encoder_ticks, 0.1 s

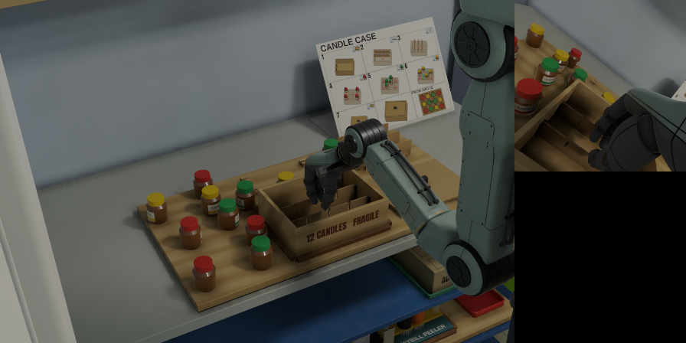R joints 13 -9 121 -1 -72 3, 511 -81 929, 5 0 -100, 96 -27 5, 9, tips 19 41 148, 31 70 150, 8 69 149, -13 52 68. Torso joints 754. Base. Camera -394 895 1860, 64 -55 -54, -68 -74 -5
2193,1945,3424,2034,1226,2080,9,19,41,148,31,70,150,8,69,149,-13,52,68,754,0,0,2048

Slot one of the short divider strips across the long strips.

2222,1972,3445,2049,1176,2049,16,19,38,148,31,74,150,8,74,149,-13,51,74,754,0,0,2048
